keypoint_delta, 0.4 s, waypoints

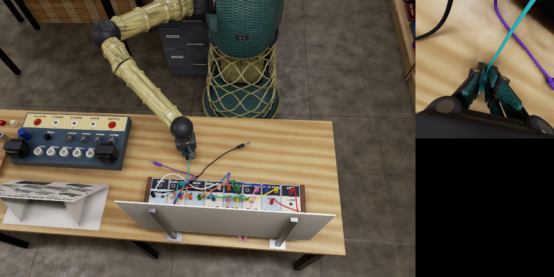R -175 1299 614, 0 100 2, -99 0 -13, 12. Base. Camera 2160, -6 88 46, 100 7 0

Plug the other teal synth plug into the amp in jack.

R484381498492498468515498471 B500500500
